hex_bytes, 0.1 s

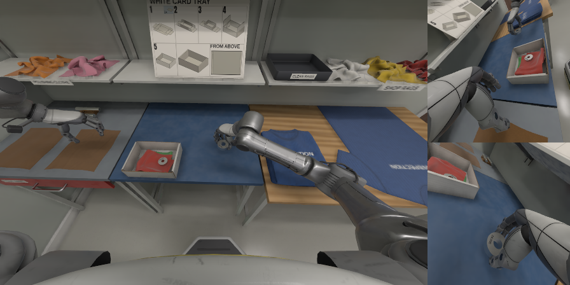R 48 562 458, -2 100 2, -71 -3 71, 50, tips 13 15 134, 25 81 136, 7 82 135, -11 75 131. L -539 457 413, 0 100 0, -82 0 -58, 75, tips 11 -6 134, 25 -96 135, 7 -97 135, -11 -97 132. Base. Head 0 50. Camera 629, 0 77 64, 100 0 0

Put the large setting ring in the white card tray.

89285379B800800800A9380080D7FF800800800800800800800800800800800800800800800485800800800800800800800800800800800800800800800800800
